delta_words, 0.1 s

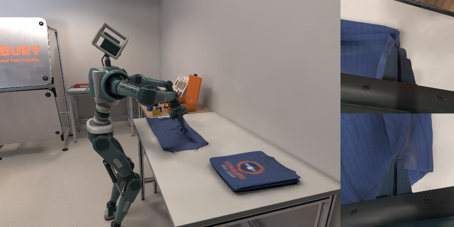R 77 472 1332, 32 94 10, 90 -34 27, 3. L 31 487 1845, 24 97 8, 93 -25 27, 2. Base. Camera 581, 0 28 96, 100 1 0

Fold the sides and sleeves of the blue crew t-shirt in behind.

R left 3 down 1 tipaway 0 open 3 L left 3 near 1 tipaway 0 open 1 B500500500
